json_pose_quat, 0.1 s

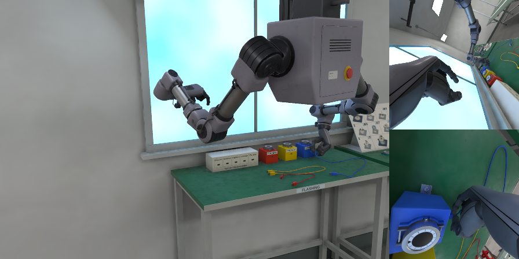R 334 -536 31, 32 73 -61, -65 -30 -70, 0, tips 12 40 108, 21 52 110, 5 44 71, -11 41 63, -27 38 56. L 553 21 337, 23 -68 -69, 45 70 -55, 11, tips 15 -28 125, 22 -65 126, 5 -43 74, -11 -40 66, -27 -37 60. Base. Camera -658 1027 555, 77 -60 -21, -62 -78 -4
{"right": {"position": [0.334, -0.536, 0.031], "rotation": [0.441, -0.807, 0.391, 0.016], "gripper": 0.000, "thumb": [0.012, 0.040, 0.108], "index": [0.021, 0.052, 0.110], "middle": [0.005, 0.044, 0.071], "ring": [-0.011, 0.041, 0.063], "little": [-0.027, 0.038, 0.056]}, "left": {"position": [0.553, 0.021, 0.337], "rotation": [0.193, 0.178, 0.903, -0.341], "gripper": 0.011, "thumb": [0.015, -0.028, 0.125], "index": [0.022, -0.065, 0.126], "middle": [0.005, -0.043, 0.074], "ring": [-0.011, -0.040, 0.066], "little": [-0.027, -0.037, 0.060]}, "base": [0.000, 0.000, 0.000]}

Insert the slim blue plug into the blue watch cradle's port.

{"right": {"position": [0.346, -0.537, 0.035], "rotation": [0.442, -0.808, 0.389, 0.013], "thumb": [0.016, 0.044, 0.106], "index": [0.021, 0.045, 0.107], "middle": [0.005, 0.044, 0.070], "ring": [-0.011, 0.041, 0.062]}, "left": {"position": [0.555, 0.021, 0.339], "rotation": [0.194, 0.179, 0.902, -0.341], "thumb": [0.015, -0.028, 0.124], "middle": [0.005, -0.043, 0.075], "ring": [-0.011, -0.040, 0.065]}}
